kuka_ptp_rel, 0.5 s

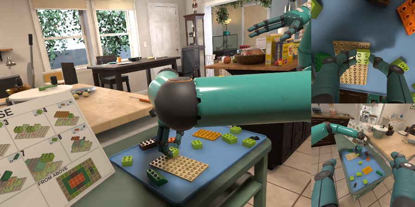R joints 97 38 -4 134 79 -92 112, 389 19 1173, 36 86 -37, 93 -31 18, 126, tips 0 -75 146, 12 74 147, -12 74 147. L joints 83 86 -52 102 -89 92 -39, 498 371 837, -2 4 -100, 24 -97 -5, 25, tips 0 21 144, 12 -22 146, -12 -21 146. Torso joints 370. Base. Camera -44 749 1182, 82 -50 -27, -54 -83 -10

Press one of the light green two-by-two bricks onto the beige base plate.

R: PTP_REL {A1 0.00, A2 -0.08, A3 -0.19, A4 -0.26, A5 -0.15, A6 0.08, A7 -0.21}
L: PTP_REL {A1 -1.19, A2 -0.66, A3 -0.47, A4 -0.40, A5 -1.00, A6 -1.37, A7 -0.15}
L: GRIP(10.4)
